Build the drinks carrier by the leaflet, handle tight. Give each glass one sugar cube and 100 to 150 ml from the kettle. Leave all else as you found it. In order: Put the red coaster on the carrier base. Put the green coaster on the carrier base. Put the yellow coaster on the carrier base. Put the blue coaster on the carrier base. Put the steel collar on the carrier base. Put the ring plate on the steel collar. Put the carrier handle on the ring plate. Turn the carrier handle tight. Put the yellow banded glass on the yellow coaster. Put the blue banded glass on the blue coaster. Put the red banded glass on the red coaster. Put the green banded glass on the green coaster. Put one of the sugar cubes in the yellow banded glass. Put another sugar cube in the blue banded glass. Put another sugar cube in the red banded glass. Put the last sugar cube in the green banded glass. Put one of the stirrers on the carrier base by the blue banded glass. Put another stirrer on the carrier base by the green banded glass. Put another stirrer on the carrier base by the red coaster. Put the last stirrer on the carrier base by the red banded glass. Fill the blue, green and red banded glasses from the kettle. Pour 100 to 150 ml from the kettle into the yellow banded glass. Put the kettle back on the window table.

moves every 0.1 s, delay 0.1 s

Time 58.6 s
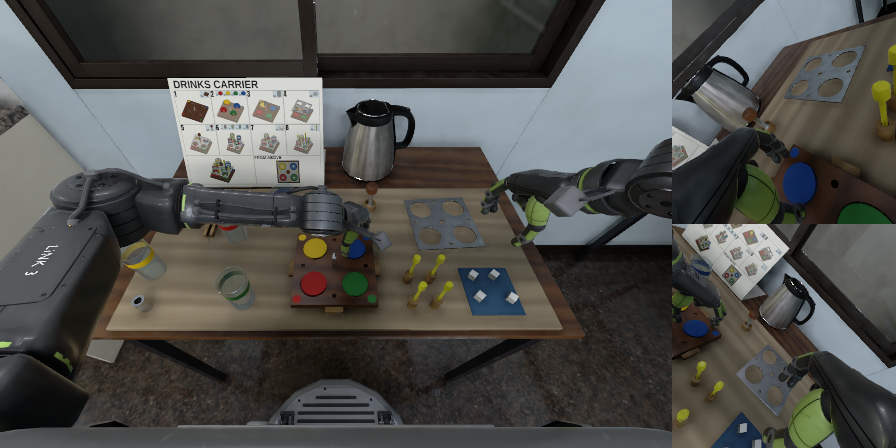C552 R572593321500600501473499596060t515509624i524584625m506584625r490541566l478539559e632552243 L509628337500600500451501413060t515490625i524416625m507415625r490460566l479461559e420568306 E500552

L495459498
L490463497t500496500i500506500m500506500
L481472493t500489500i500512500m500512500
L472480491
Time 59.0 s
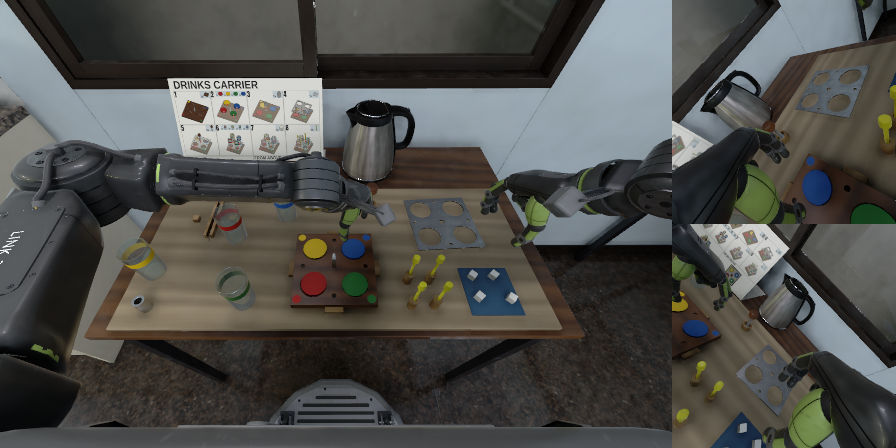C552 R572593321500600501473499596060t515509624i524584625m506584625r490541566l478539559e632552243 L507612336500600501451501413058t515490625i524417625m507417625r490460566l479461560e417558307 E500552

L462490488t500496500i500505500m500506500
L454498486t500497500i500502500m500502500e458495478
L449503484t500497499i500503500m500503499l500500499
L448504483t500497500i500501500m500501500l501500500
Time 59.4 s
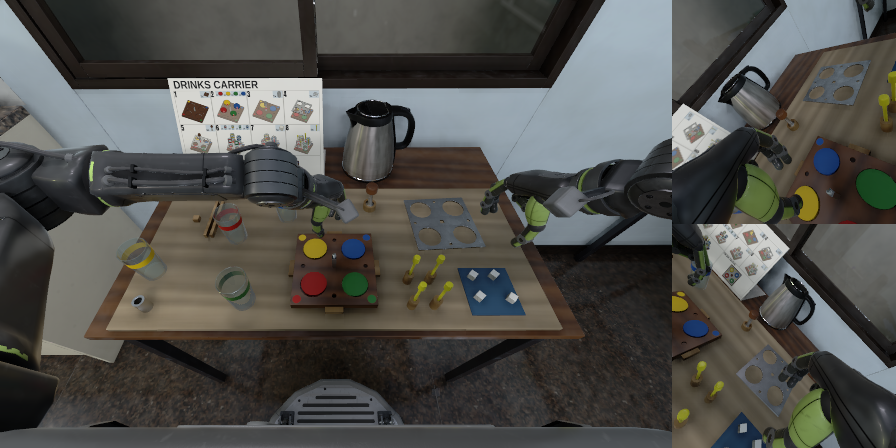C552 R572593321500600501473499596060t515509624i524584625m506584625r490541566l478539559e632552243 L492607332500600501451501413039t515481625i524427625m506427625r490460566l479461560e402554300 E500552

L447505483l501500500
L447504484m500499500l500500501
L448504484
L448505483
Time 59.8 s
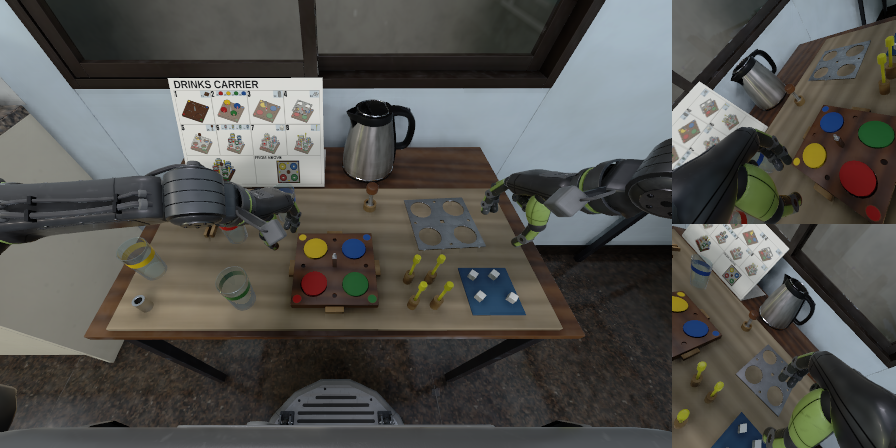C552 R572593321500600501473499596060t515509624i524584625m506584625r490541566l478539559e633552243 L469609325500600501451501413035t516478625i524428625m507428625r491460566l479461560e382555282 E500552

L448505483
L447504484
L448504484
L448504484
